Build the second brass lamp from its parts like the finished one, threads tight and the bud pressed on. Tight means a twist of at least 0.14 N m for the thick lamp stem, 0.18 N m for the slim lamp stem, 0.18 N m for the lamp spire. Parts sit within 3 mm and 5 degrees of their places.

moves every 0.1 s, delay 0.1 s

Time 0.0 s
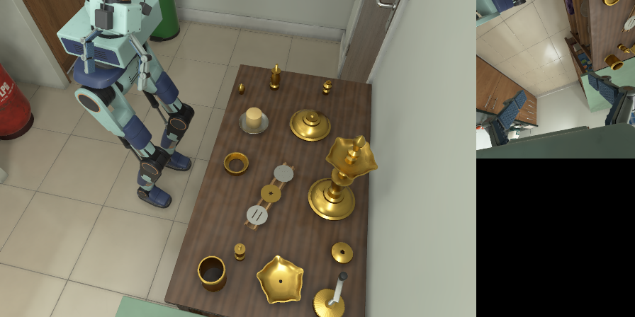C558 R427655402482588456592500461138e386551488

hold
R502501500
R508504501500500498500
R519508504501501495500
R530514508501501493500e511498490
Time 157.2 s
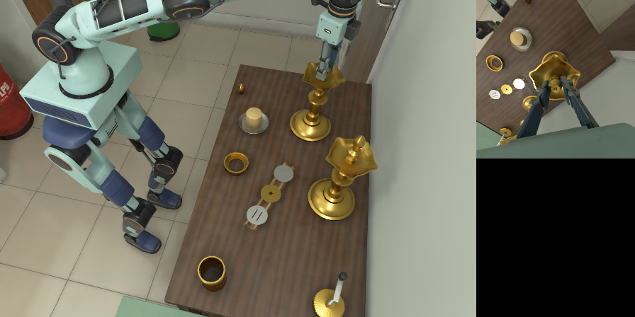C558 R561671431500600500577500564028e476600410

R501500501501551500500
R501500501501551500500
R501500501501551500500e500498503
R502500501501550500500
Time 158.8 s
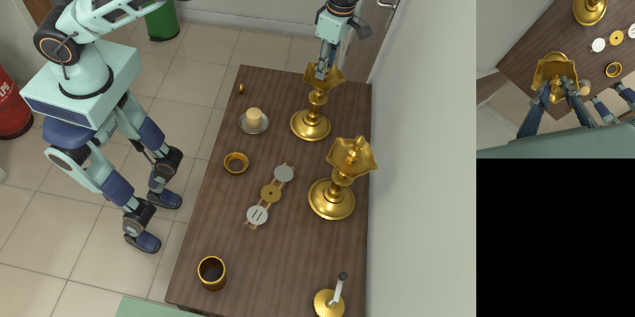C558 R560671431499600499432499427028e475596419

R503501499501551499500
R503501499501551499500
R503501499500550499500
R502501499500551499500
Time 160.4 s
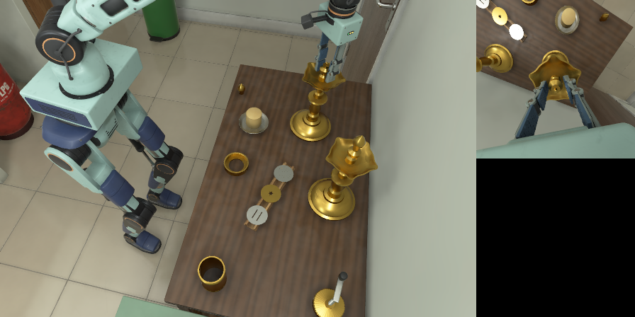C558 R561672431500600500453500588046e474594427

hold
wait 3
R498497500
R495494500
R491489499500498500500
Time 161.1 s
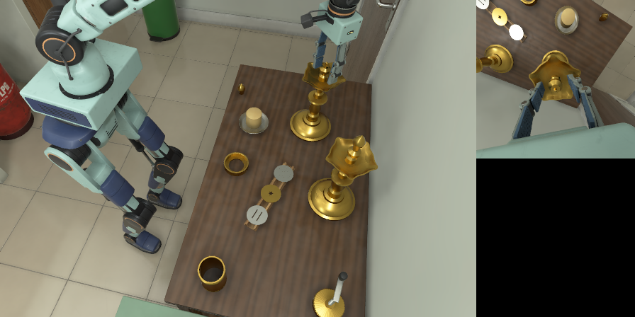C558 R561671431500600500454500589059e474594427

R486487499500496500497e486479495
R478486497500492498500
R471487494500486497500
R463489493500478496500
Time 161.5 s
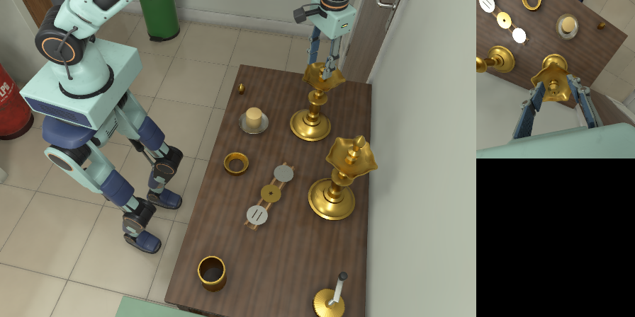C558 R555666430501600500448500585056e467583425

R458494490500472496500
R454499487500467495500
R451504486499462493500
R450506487498460492500
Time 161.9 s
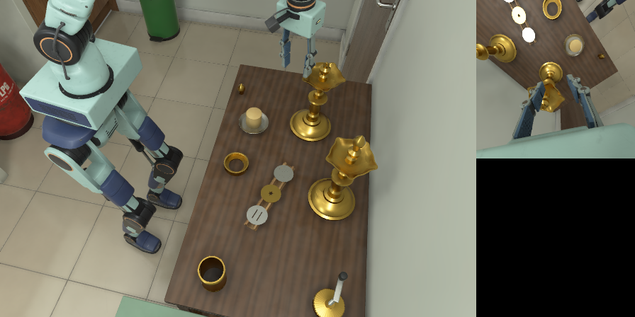C558 R537663425508600503419505558056e448566420

R451508489497459492500
R457512495496459492500
R464516503495460492500
R473522514493461491500
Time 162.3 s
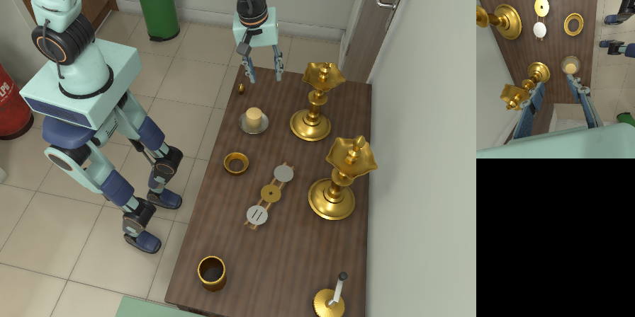C558 R516667420520598508402520500056e427555416

R481526522492461491500
R488531530492461490500
R493534535491462490500
R495535538490463489500
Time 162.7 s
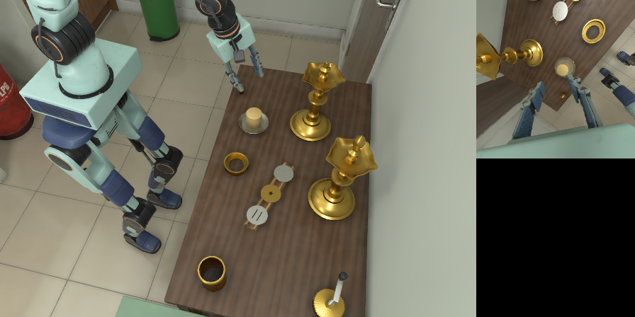C558 R507680431530595513428531437056e423554416

R495535541490462488500
R495534539490465488500
R496531535490469489500
R495531535489469489500
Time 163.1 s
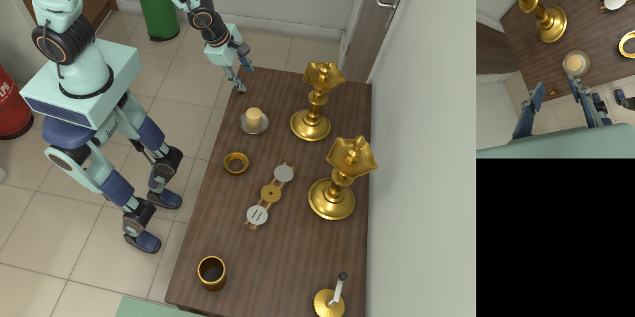C558 R505694445538591516472528408056e432557418

R495531535488469488500e527515543
R496528531488473489500e523517544
R496525526489477490500
R497518519492483492500
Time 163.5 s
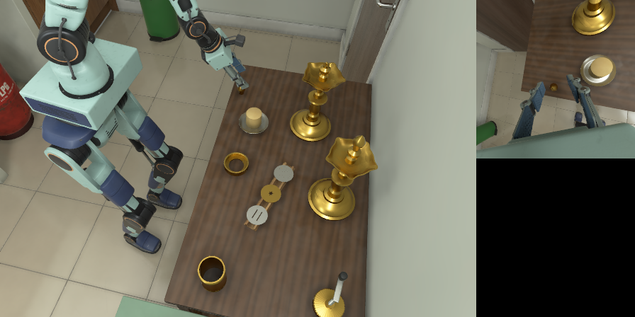C558 R502708462545587520525510404056e445565439

R498512513494488495500
R499507508496493497500
hold
hold
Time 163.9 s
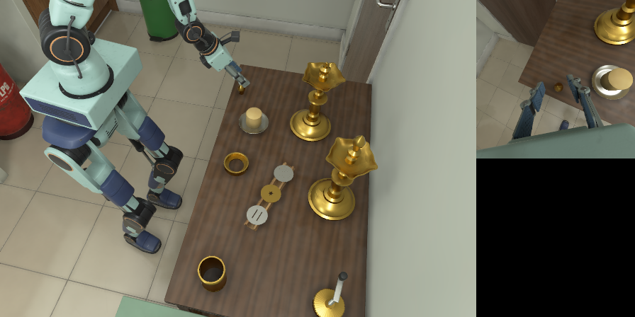C558 R502713467548585521540500409056e447568446

hold
hold
R500506500
R501512500
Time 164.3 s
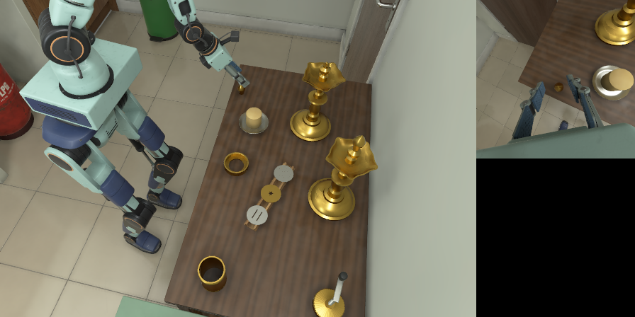C558 R501713467549585521541500409056e447568446

R502520500
R502524499
R501524499
R501520500
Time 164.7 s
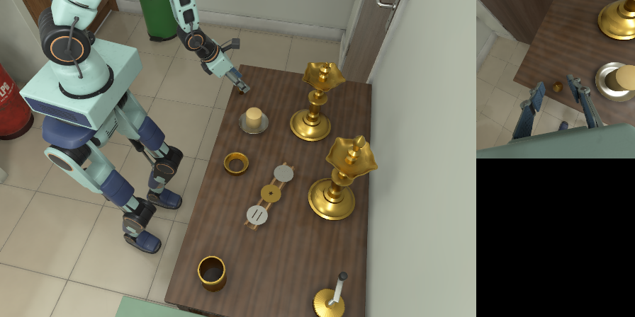C558 R502722466548585521540500409056e456577450

R501513500
R501507500
R500503500
hold
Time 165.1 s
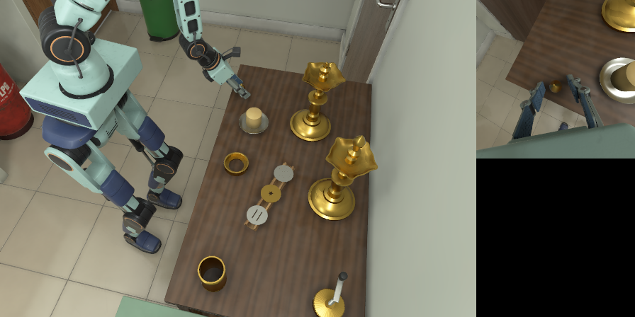C558 R503727466549585521541500409056e459581451

hold
hold
R500500500500500500460
R500500500500500500460
R500500500500500500460
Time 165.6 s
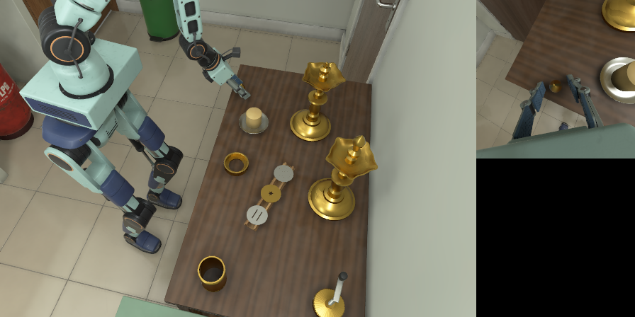C558 R502728466549585521541500409049e459581451

R500500500500500500460
R500500500500500500469
hold
hold
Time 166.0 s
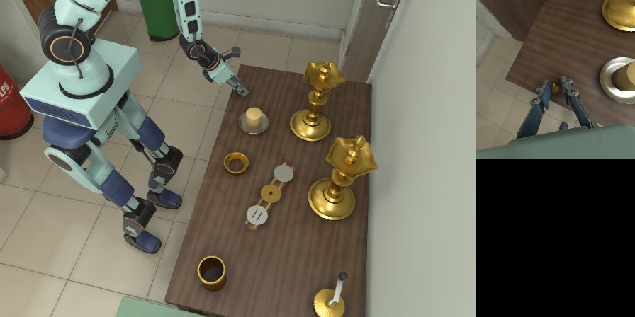C558 R502728466549585521541500409026e459581451

hold
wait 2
R500496500
R500491500
R502484499
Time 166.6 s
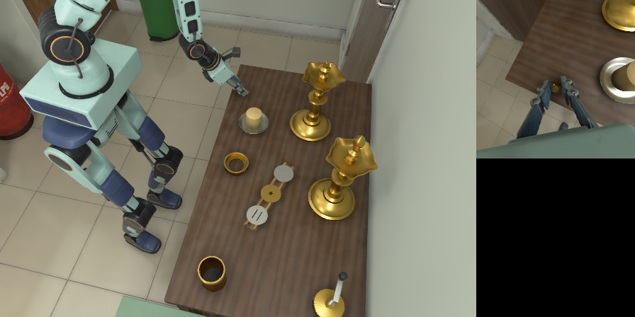C558 R502726466548585521541500409025e458579450

R505476497500501500500
R509468494500503500500
R512463492500504500500
R517458489500504501500
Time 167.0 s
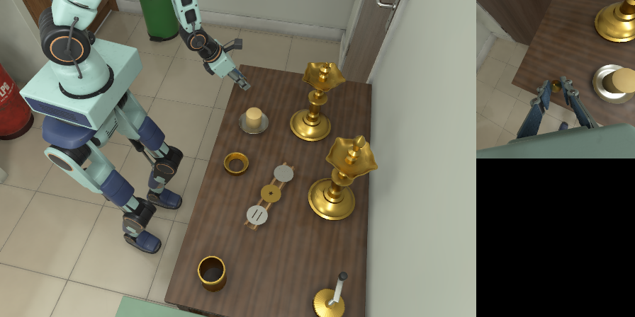C558 R505717465549585520538500408025e452572446

R521454486500505501500
R522453485500506500500
R524452484500507499500
R524452484500507500500
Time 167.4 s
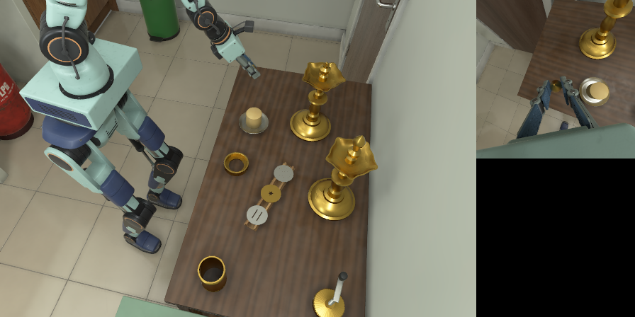C558 R514695459550585516530500405025e435559435

R524453484500506500500
R524454484500506500500
R525456484500507499500
R528461482500507499500
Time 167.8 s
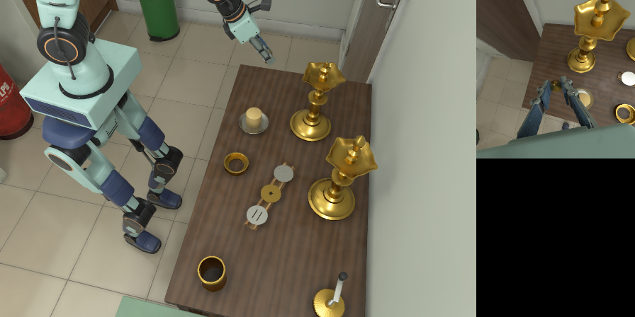C558 R525674452550586511520500402025e426555429

R531466479500506499500
R536473476500506499500
R539480474500507499500
R539487474500506499500
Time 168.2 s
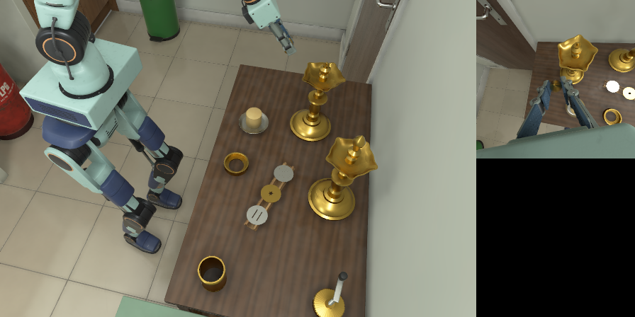C558 R537662444552585506512500401025e428555427

R539490474500506499500
R534493477499505499500
R528495482499504499500
R519496488500503498500
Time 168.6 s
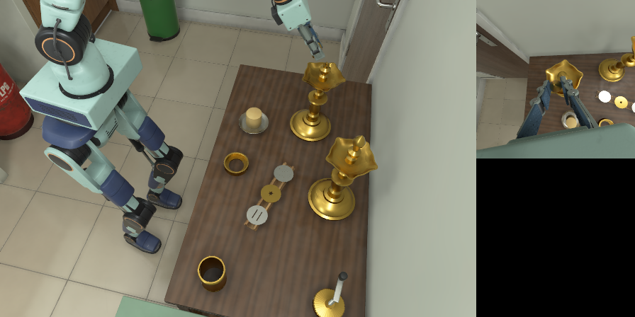C558 R554657434552586502503500400025e439560426

R512497491
R506498496500501499500
R502499499
hold
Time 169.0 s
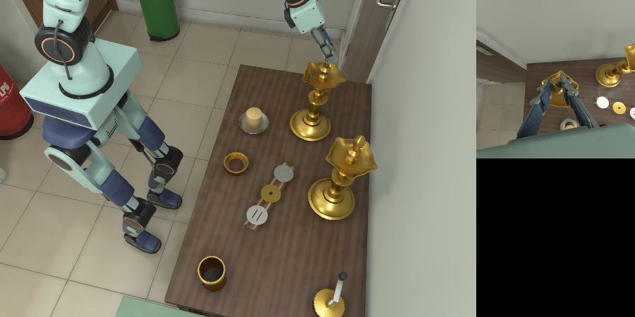C558 R561656430553585500500500400025e443562425

hold
hold
R499502501
R498504501
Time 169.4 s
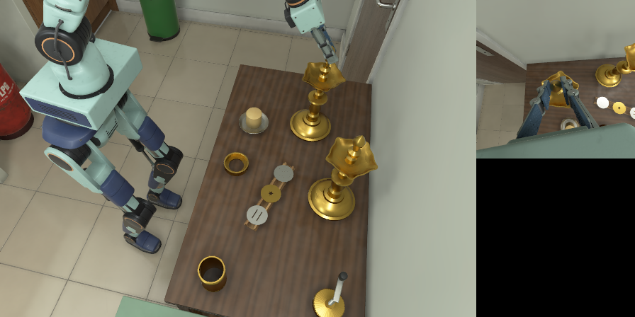C558 R561656430553585500500500400025e443562425

R499505500
R500504500
R500505500
R499505500
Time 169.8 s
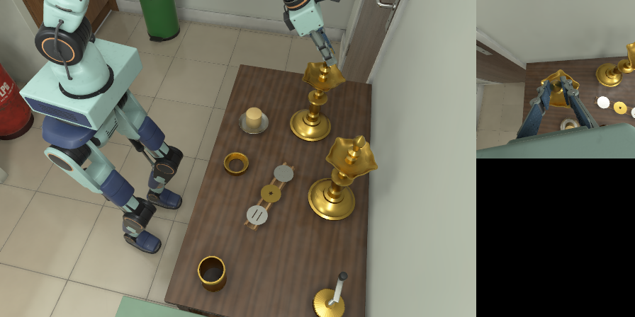C558 R560658430553585500500500400025e443563425

R499505500
R500505500
R500506500
R500505500
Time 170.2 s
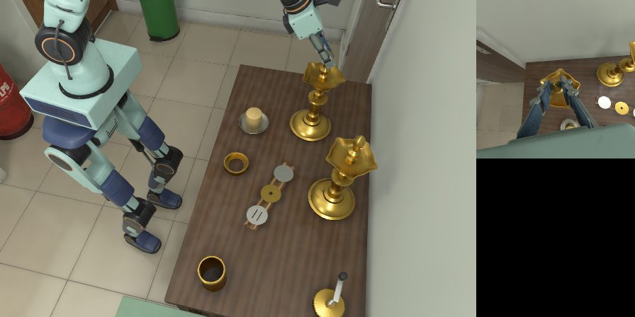C558 R560661430553585500500500400025e444563425

R500506500
R500508499
R500510499
R500512500
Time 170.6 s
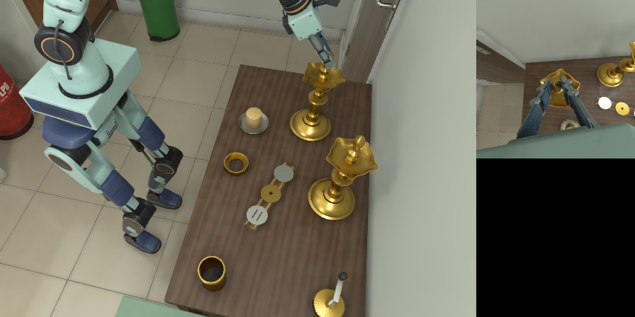C558 R560661430554584500500500400026e444563425

R501501500500500501500
hold
hold
hold
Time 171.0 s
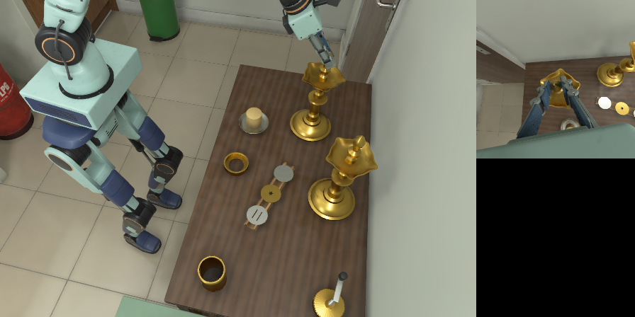C558 R560661430554584500500500400025e444563425

hold
hold
R500499499
R500498499
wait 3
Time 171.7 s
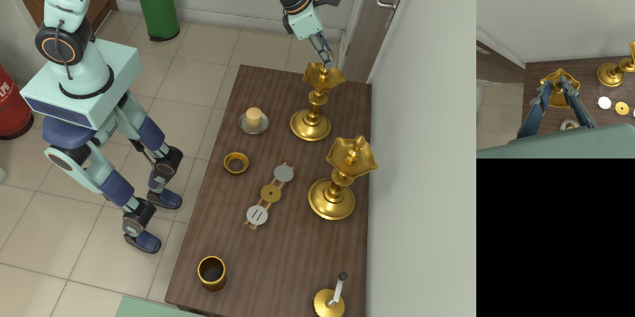C558 R560661430553585500500500400025e444563425

R500498500500500500531
hold
hold
hold
hold
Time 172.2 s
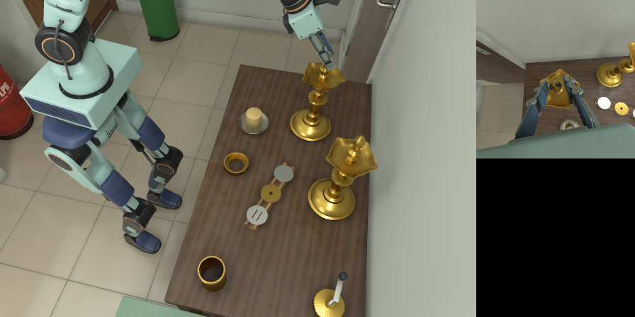C558 R560660430554584500500500400045e444563425

hold
hold
hold
R498497500
R497493500
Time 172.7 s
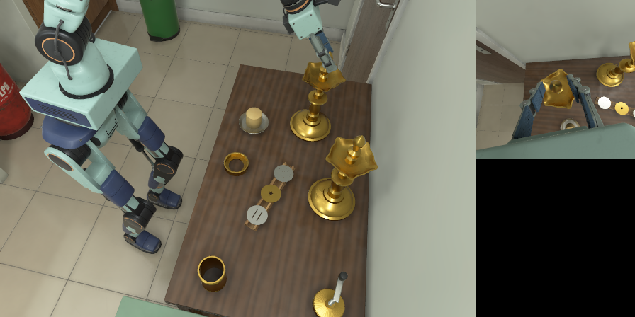C558 R560660430553585500500500400057e444563425

R495488500
R492485500
R487480500
R482476500
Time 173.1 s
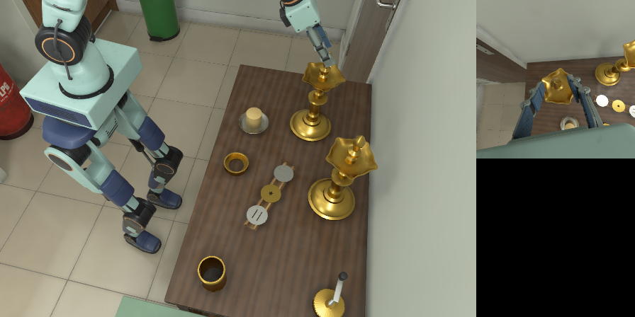C558 R556653430554584500500500400057e438560425

R478476500
R476477500
R476481500500500501500
R479485500
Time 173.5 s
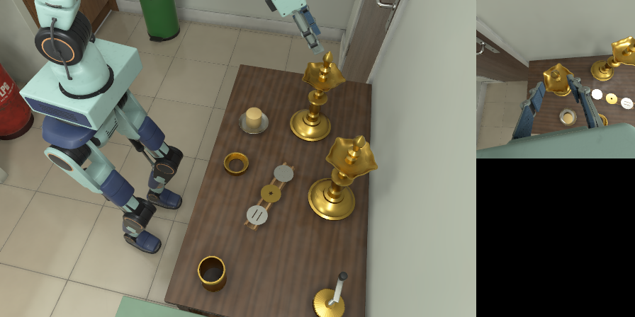C558 R546643430554584500500500400057e426554425

R485491500
R490495500
R495498500
R498499500
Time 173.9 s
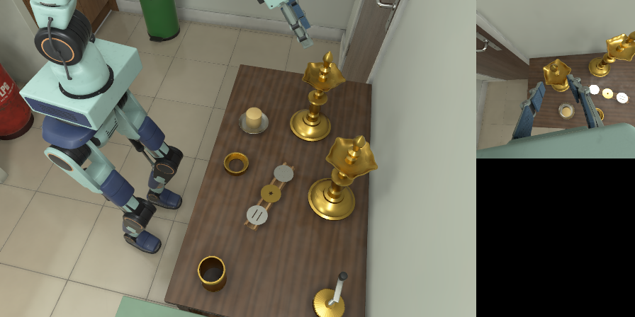C558 R541640430553585500500500400057e421553425

hold
hold
hold
hold
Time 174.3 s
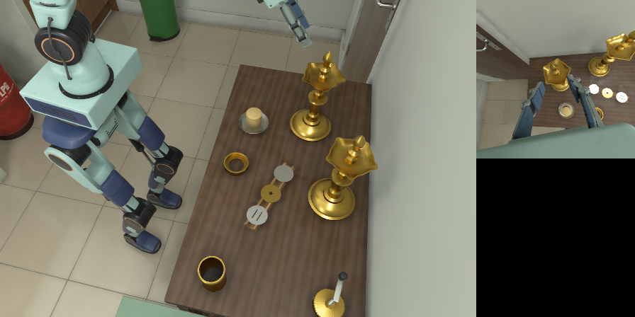C558 R541640430553585500500500400057e421553425

hold
hold
hold
hold
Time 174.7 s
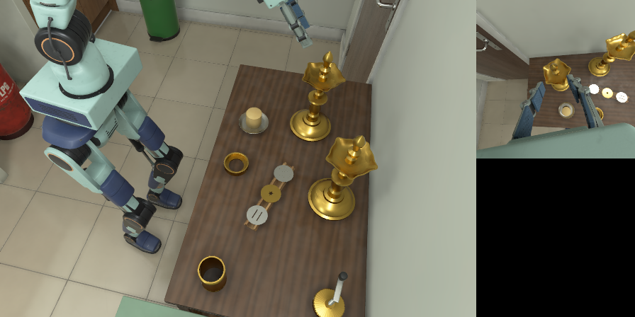C558 R541640430553585500500500400057e421553425

done
